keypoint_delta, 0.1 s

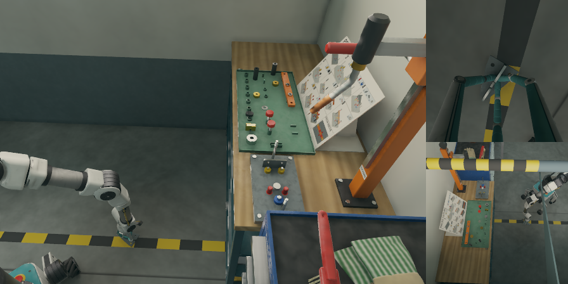R -458 1567 720, -7 100 3, -39 0 -92, 2, tips 0 -9 198, 4 5 198, -6 5 198. Base. Camera 1583, 1 72 69, 100 -2 0

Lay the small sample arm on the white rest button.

R499495502497500495500500503t500511497i490488494m508490495 B500500500
